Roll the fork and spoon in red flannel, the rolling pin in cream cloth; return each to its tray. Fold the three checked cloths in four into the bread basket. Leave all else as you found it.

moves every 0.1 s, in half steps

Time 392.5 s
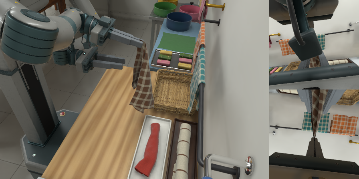C542 R510595418595522476526496597002e443555354 L492619422597498477477500403030e452631518

hold
L498496502
R498498504
hold
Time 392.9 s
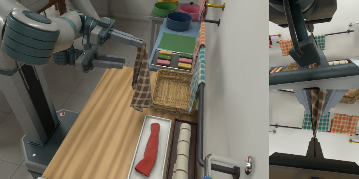C542 R510595418595519475526497597002e443556355 L492618421597497478478500403030e452631517

hold
hold
hold
hold
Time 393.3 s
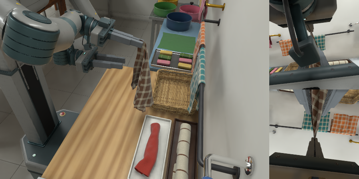C542 R510595418595519475526497597002e443556355 L493618421597497478478500403030e452630517

hold
hold
hold
hold
